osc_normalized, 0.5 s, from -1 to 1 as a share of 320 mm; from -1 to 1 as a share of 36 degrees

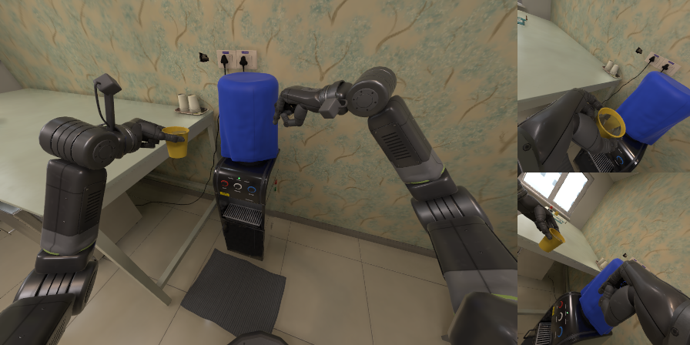R 537 -133 1232, 41 34 -85, 65 54 53, 0, tips 21 45 86, 17 55 127, 6 43 79, -10 40 66, -22 38 60. L 568 168 1202, 55 -67 -50, -77 -63 0, 36, tips 15 -8 124, 15 -76 126, 6 -42 67, -10 -41 61, -21 -40 55. Base. Head -8 38. Camera 88 -12 1429, 77 -11 -63, -14 -99 0

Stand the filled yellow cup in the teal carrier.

[0.000, 0.000, 0.000, 0.000, 0.000, 0.000, -1.00, -0.015, -0.157, 0.062, 0.021, 0.116, -0.014, 0.002, 0.175, 0.098, 0.000, 0.000, 0.000, 0.003, 0.003, -0.002, 0.000, 0.000, 0.000, 0.000, 0.000, 0.000, 0.57, 0.000, 0.000, 0.000, 0.000, 0.000, 0.000, 0.000, 0.000, 0.000, 0.000, 0.000, 0.000, 0.000, 0.000, 0.000, 0.000, 0.000, 0.000, 0.000, 0.000]
